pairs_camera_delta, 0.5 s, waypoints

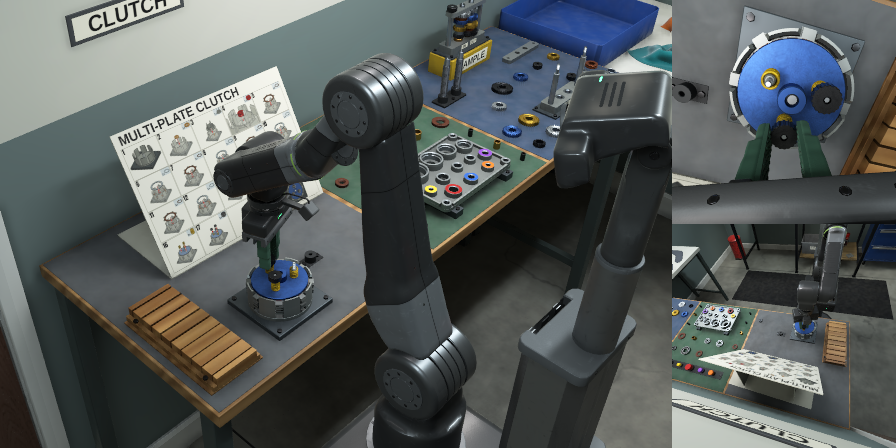R -125 63 1507, -2 78 62, -39 57 -73, 23. Base. Camera 1945, 2 -79 -62

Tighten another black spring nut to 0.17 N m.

position x=+0 y=+0 z=+0 rotation rx=+0.1 ry=-5.1 rz=-4.0 grip=+15 | base forward=+0 left=+0 turn_left=+0.0
